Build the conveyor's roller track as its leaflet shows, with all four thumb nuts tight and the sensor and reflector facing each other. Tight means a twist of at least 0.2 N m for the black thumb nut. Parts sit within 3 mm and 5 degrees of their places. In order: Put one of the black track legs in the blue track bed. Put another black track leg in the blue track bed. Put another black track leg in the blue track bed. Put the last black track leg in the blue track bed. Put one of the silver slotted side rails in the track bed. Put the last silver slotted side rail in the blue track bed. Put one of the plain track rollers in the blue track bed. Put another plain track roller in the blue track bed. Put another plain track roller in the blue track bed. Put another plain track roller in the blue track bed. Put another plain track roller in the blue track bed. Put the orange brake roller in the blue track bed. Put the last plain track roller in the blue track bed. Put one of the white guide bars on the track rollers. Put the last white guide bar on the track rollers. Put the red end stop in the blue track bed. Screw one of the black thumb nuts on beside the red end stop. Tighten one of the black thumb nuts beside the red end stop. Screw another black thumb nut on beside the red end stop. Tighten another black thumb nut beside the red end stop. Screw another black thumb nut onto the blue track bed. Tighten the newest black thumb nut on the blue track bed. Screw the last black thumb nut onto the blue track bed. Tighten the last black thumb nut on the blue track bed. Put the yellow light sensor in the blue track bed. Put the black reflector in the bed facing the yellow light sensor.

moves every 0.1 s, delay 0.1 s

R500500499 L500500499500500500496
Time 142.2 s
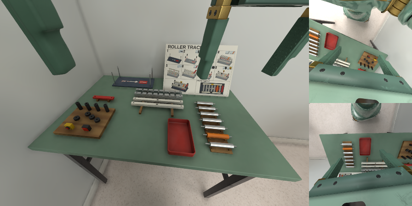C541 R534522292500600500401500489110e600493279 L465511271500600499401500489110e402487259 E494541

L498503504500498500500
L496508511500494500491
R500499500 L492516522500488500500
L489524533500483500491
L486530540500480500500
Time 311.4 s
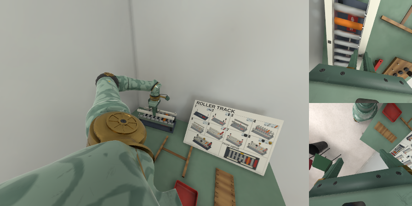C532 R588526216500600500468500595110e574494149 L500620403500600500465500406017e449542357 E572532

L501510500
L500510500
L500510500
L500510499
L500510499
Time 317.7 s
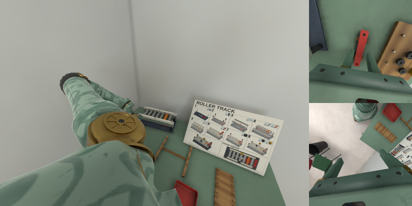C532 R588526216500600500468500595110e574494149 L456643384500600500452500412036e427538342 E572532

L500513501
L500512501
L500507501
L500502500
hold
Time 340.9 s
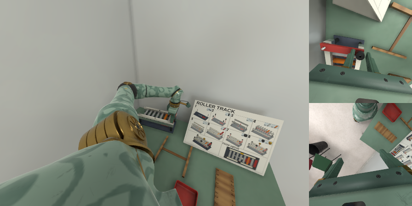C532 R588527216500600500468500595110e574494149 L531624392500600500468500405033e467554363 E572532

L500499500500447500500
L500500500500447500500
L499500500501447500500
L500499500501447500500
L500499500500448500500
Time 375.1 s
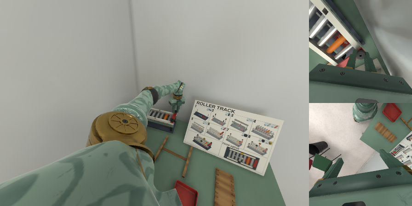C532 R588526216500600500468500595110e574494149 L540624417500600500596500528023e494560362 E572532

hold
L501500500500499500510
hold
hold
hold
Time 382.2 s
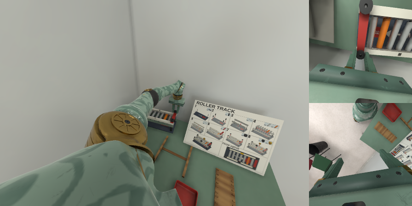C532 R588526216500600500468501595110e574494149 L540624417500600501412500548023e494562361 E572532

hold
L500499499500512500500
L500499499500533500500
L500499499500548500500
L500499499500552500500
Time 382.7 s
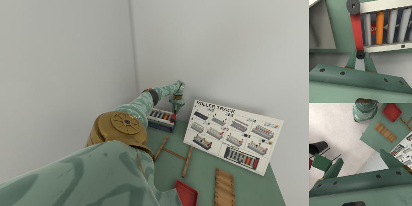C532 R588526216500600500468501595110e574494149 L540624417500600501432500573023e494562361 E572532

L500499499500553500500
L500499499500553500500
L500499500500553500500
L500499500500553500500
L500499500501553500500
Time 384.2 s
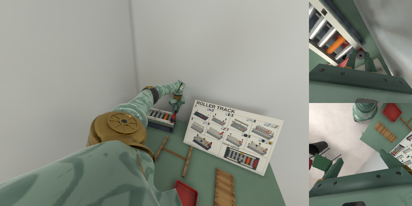C532 R588526216500600500468500595110e574494149 L540624417500600500596500527034e494559362 E572532

hold
L499499500500496500500
L499499499500478500500
L499500499500458500500
L499500500500449500500
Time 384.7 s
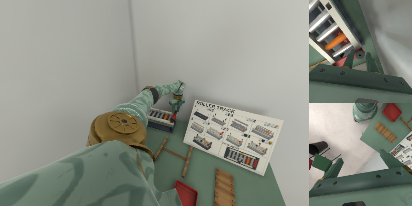C532 R588526216500600500468500595110e574494149 L540624417500600501588500548033e494559362 E572532

L500499500500447500500
L500499500500447499500
L500500499500447499500
L499500500500447500500
L499500500499448500500
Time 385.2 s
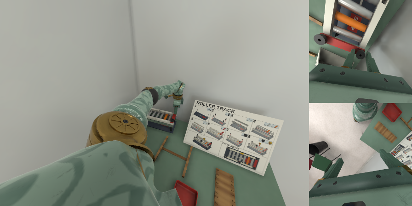C532 R588526216500600500468500595110e574494149 L540624417500600501509499600033e493561362 E572532

L499500499499448500500
L500499499500447500500
L500499500500447500500
L499499500500451500500
L500500500500469500500
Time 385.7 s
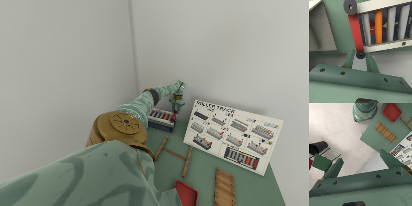C532 R588526216500600500468500595110e574494149 L540624417500600500423500564033e494562361 E572532

L500500500
L500499499500498499500
hold
hold
hold
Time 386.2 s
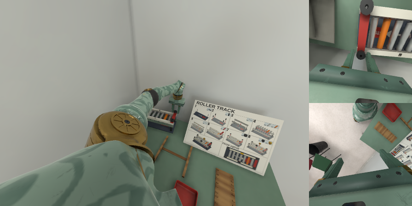C532 R588526216500600500468500595110e574494149 L540624417500600500412500548033e494562361 E572532

hold
L499500500500500500467
hold
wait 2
L500499499500512500500
L500499500500533500500
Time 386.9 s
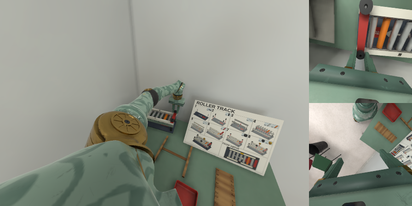C532 R588526216500600500468500595110e574494149 L540624417500600500412500548023e494562361 E572532

L501499500500548500500
L500499500501552500500
L501499500501553500500
L500499500501553501500
L500499500501553501500
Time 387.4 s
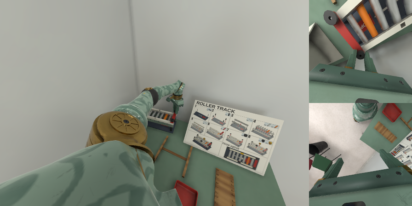C532 R588526216500600500468501595110e574494149 L540624417501600500474500596023e494561362 E572532

L501499500501553500500
L501499500501553500500
L501499500501553500500
L501499500501553500500
L501499500501553500500
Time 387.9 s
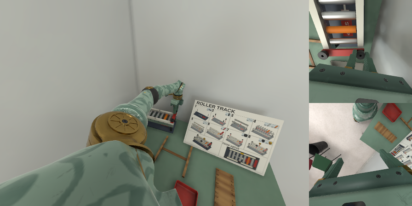C532 R588526216500600500468501595110e574494149 L540625417500600500566500575023e494560362 E572532

L501499500501541500500
L501499500501521500500
hold
hold
L501499500500499500510
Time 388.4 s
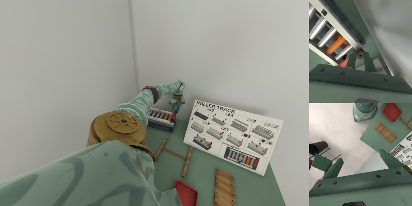C532 R588526216500600500468501595110e574494149 L540625417500600500596500527023e494559362 E572532

hold
L500499500501496500500
L499499500501478500500
L499500500500458500500
L499500500500449500500
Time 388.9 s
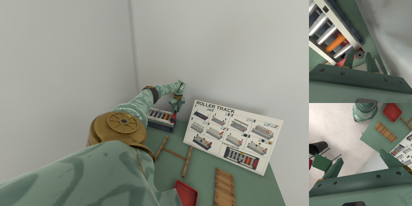C532 R588526216500600500468500595110e574494149 L540624417500600501592500540033e494559362 E572532

L500500500500448499500
L500499500500447499500
L499499499500447500500
L499500499500447500500
L500500500500447500500
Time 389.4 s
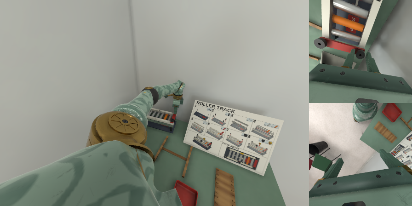C532 R588526216500600500468500595110e574494149 L540624417500600501519499598033e494560362 E572532

L500500500499447499500
L499500499499447499500
L499499500500447500500
L500499500500451500500
L500500500500469500500
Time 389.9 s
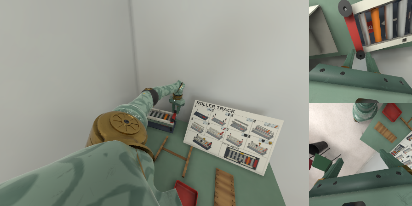C532 R588526216500600500468500595110e574494149 L540624417500600500429500570033e494561362 E572532

hold
hold
hold
L500499499500500500467
hold
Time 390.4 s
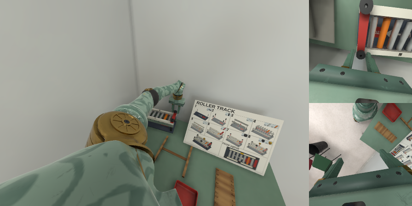C532 R588526216500600500468500595110e574494149 L540625417500600501413500549033e494562361 E572532

L500499499
hold
L500499499500512500500
L500499499500533500500
L500499499500548500500
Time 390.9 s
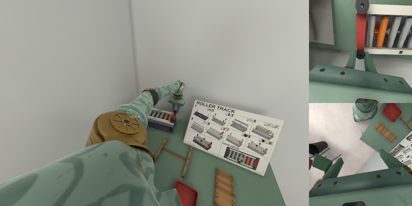C532 R588526216500600500468501595110e574494149 L540624417500600501419500559023e494562361 E572532

L500499499500552500500
L500499499500553500500
L500499499500553500500
L500499500500553500500
L500499500500553500500
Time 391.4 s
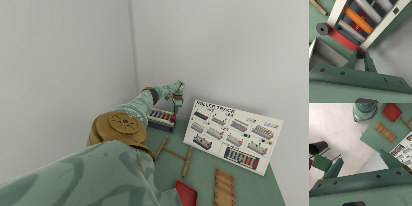C532 R588526216500600500468501595110e574494149 L540625417500600500503500600023e494560362 E572532

L500499500501553500500
L500499500501553500500
L500499500501553500500
L500499500501553500500
L501498500501541500500
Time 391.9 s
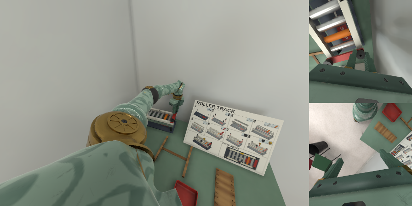C532 R588526216500600500468500595110e574494149 L540625416500600500585500553023e494559362 E572532

L501498500501520500500
hold
hold
L501498501501500500510
hold
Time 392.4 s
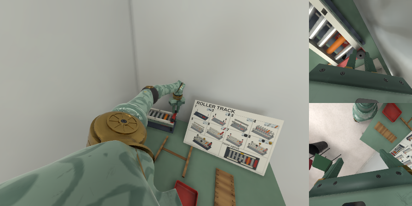C532 R588526216500600500468501595110e574494149 L540625416500600500596500528023e494559362 E572532

hold
L499500500
L499500500500496500500
L499500500500478500500
L500499499500459500500
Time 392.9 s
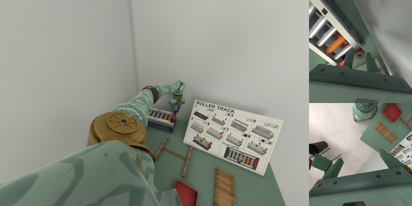C532 R588526216500600500468500595110e574494149 L540624417500600501594500533033e494559362 E572532

L500499499500449500500
L499500500500447500500
L499500500500447499500
L500500499500447499500
L500499500500447500500
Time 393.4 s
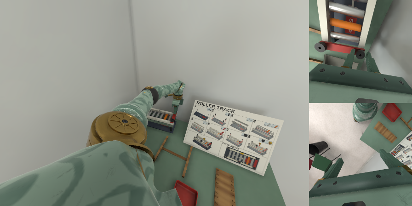C532 R588526216500600500468500595110e574494149 L540624417500600501529499596033e494560362 E572532

L500500500499451500500e503506498
L500500500500469500500
L499500499500489500500
hold
hold
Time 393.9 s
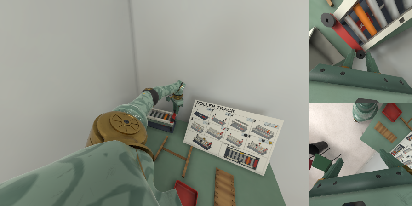C532 R588526216500600500468500595110e574494149 L540624417500600501472499596033e494561362 E572532

L500499500500500500467
hold
hold
hold
L500500499500504500500
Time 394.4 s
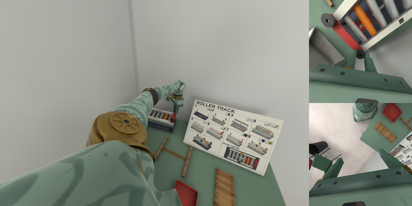C532 R588526216500600500468501595110e574494149 L540624417500600501472499596023e494561362 E572532

L500500499500522500500
L500500500500541500500
L500499500500551500500
L500499500500553500500
L500499500500553500500
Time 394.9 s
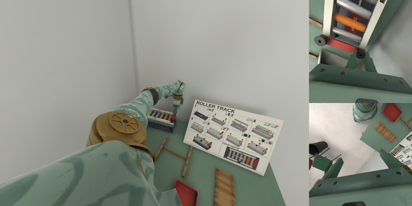C532 R588526216500600500468500595110e574494149 L540624417500600500532500595023e494561362 E572532

L500499500500553500500
L500499500501553500500
L500499501501549500500
L500499501501531500500
L501499501501512500500
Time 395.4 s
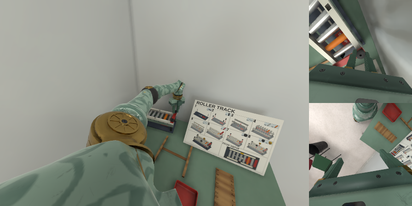C532 R588526216500600500468500595110e574494149 L540624416500600500595500532023e493559362 E572532

hold
hold
L501499501500499500510
hold
L500499501501500500500
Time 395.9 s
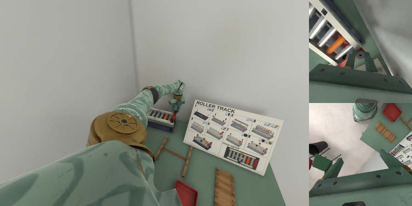C532 R588526216500600500468500595110e574494149 L540624417500600500596500528034e494559362 E572532

hold
L499500499500496500500
L500500499500478500500
L500500500500458500500
L500499500500449500500
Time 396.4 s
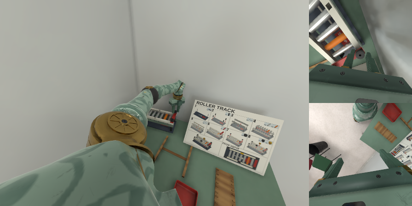C532 R588526216500600500468500595110e574494149 L540624417500600501588500547033e494559362 E572532

L499499500500447499500
L499500499500447499500
L499500500500447500500
L500499500500447500500
L500499499499447500500
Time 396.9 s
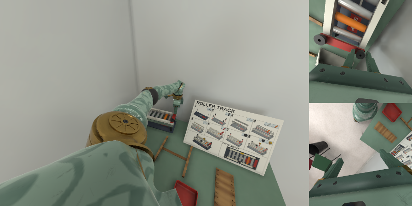C532 R588526216500600500468500595110e574494149 L540624417500600501509499600033e493561362 E572532

L499500499499448500500
L500500500500448500500
L500499500500447500500
L500499499500450499500
L499500500500469500500
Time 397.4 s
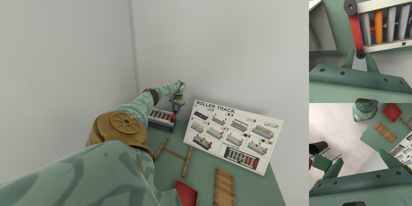C532 R588526216500600500468500595110e574494149 L540624417500600500423500564033e494562361 E572532

L499500500500489500500
hold
hold
L499499500500500500467
hold
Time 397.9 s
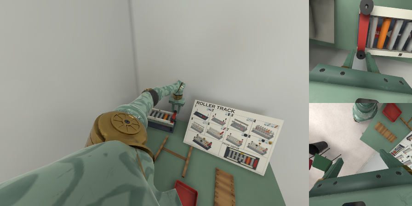C532 R588526216500600500468500595110e574494149 L540624417500600500412500548033e494562361 E572532

hold
hold
L500499500500504500500
L500499500500522500500
L501499500500542500500
L501499500500551500500
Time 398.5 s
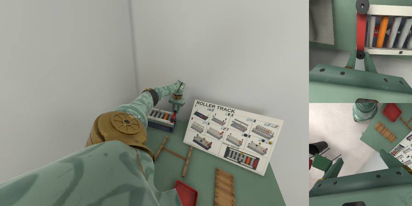C532 R588526216500600500468500595110e574494149 L540624417500600500420500559023e494562361 E572532

L500499500500553500500
L500499500501553500500
L500499500501553500500
L501499500501553500500
L501499500501553500500
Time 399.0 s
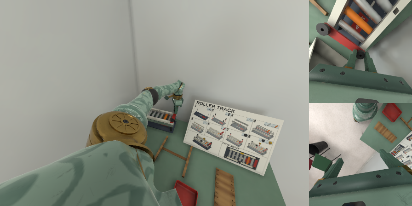C532 R588526216500600500468501595110e574494149 L540624417500600500503500600023e494561362 E572532

L501499500501553500500
L501499500501553500500
L501499500501553500500
L501499500501550500500
L501498500501531500500
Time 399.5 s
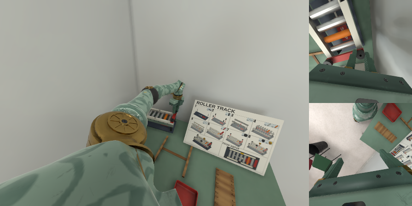C532 R588526216500600500468501595110e574494149 L540624416500600500585500553023e494559362 E572532

L501498500501511500500
hold
hold
L501498500500500500510
hold
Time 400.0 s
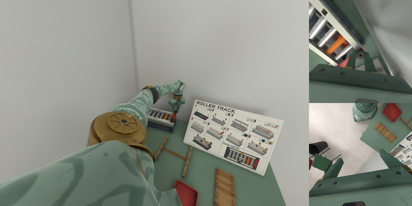C532 R588526216500600500468501595110e574494149 L540624416500600500596500528023e494559362 E572532

hold
hold
L499500500501496500500
L499500500500478500500
L499500500500459500500
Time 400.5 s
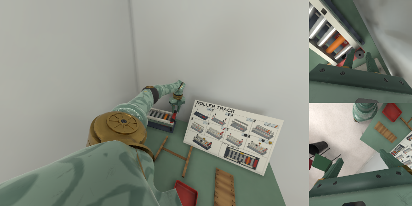C532 R588526216500600500468500595110e574494149 L540624417500600501596500529033e494559362 E572532

L500500500500449500500
L500500499500447499500
L499499499500447499500
L499499500500447500500
L500500500500447500500
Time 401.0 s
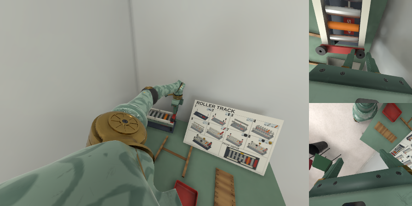C532 R588526216500600500468500595110e574494149 L540624417500600501538499592033e493560362 E572532

L500500500500447500500
L500499499499447500500
L499500499499447500500
L499500500500448499500
L499499500500451500500
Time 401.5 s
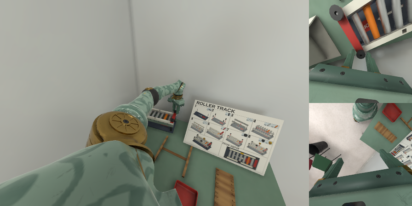C532 R588526216500600500468500595110e574494149 L540624417500600500444500583033e494561362 E572532

L499499500500469500500
L500500499500489500500
hold
L500499500
hold
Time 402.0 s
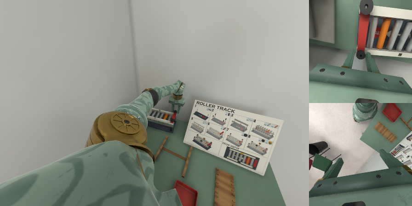C532 R588526216500600500468500595110e574494149 L540624417500600500412500548033e494562362 E572532

hold
L499500500500500500467
hold
hold
L500499499
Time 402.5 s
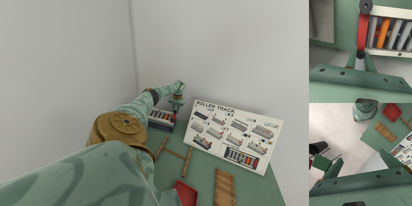C532 R588526216500600500468500595110e574494149 L540624417500600500413500548023e494562361 E572532

L500499499500504500500
L500499499500522500500
L500499499500541500500
L500499499500550500500
L500499499500553500500
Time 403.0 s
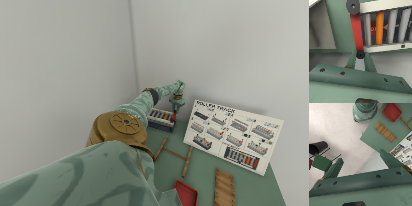C532 R588526216500600500468501595110e574494149 L540624417500600500432500573023e494561362 E572532

L500499499500553500500
L500499500500553500500
L500499500500553500500
L500499500501553500500
L500499500501553500500
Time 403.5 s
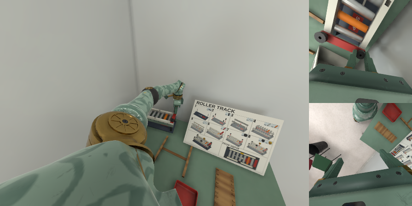C532 R588526216500600500468500595110e574494149 L540624417500600500523500597023e494560362 E572532

L500499500501553500500
L500499500501553500500
L501499500501549500500
L501499500501531500500
hold
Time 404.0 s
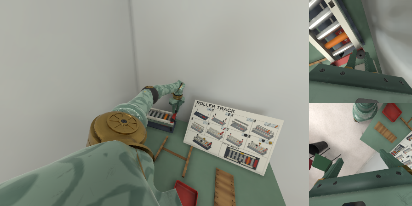C532 R588526216500600500468501595110e574494149 L540624416500600500593500537023e494559362 E572532

L501498501500502500500
hold
hold
L501498500500499500510
hold
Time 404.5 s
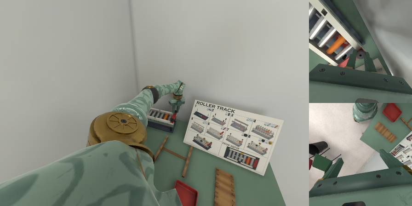C532 R588526216500600500468500595110e574494149 L540624417500600500596500527023e494559362 E572532

L500499500
hold
L499500500501496500500
L500500500500478500500
L500500500500459499500
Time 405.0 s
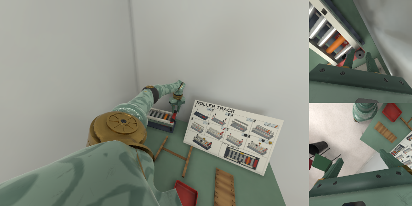C532 R588526216500600500468500595110e574494149 L540624417500600501596500530033e494559362 E572532

L500500499500449499500
L499500499500447500500
L499499500500447500500
L499499500500447500500
L499500500500447500500
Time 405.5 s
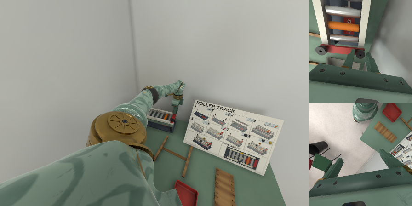C532 R588526216500600500468500595110e574494149 L540624417500600501538499593033e494560362 E572532

L500500499500448500500
L500499499500448500500
L500499500499447499500
L499500500500447499500
L499500500500451500500
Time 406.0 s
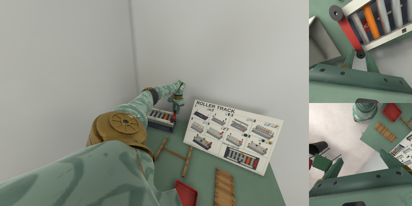C532 R588526216500600500468500595110e574494149 L540624417500600500444500583033e494561362 E572532

L499499500500469500500
hold
L500499499500498500500
hold
L500500500
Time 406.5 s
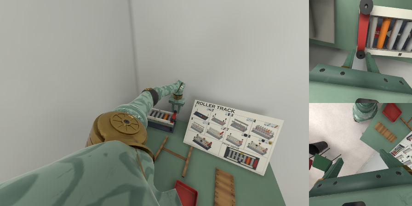C532 R588526216500600500468500595110e574494149 L540624417500600501412500548033e494562362 E572532

hold
hold
L500499499500500500467
hold
L499499500
